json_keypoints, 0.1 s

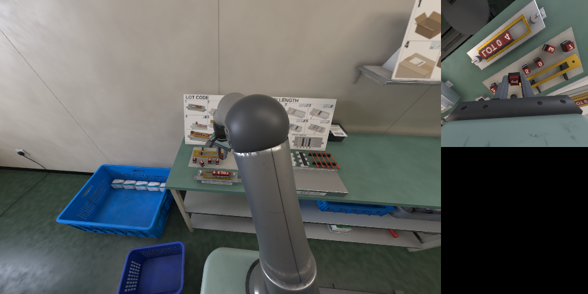R 511 195 101, 0 0 -100, 45 89 0, 25. Camera 14 157 652, 71 7 -70, 9 -100 0
{"arm": {"points": [510.6, 195.6, 221.3, 501.1, 175.3, 101.2, 521.3, 215.5, 101.3]}}

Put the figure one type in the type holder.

{"arm": {"points": [498.4, 204.5, 222.0, 497.5, 194.3, 102.0, 499.2, 214.3, 102.0]}}
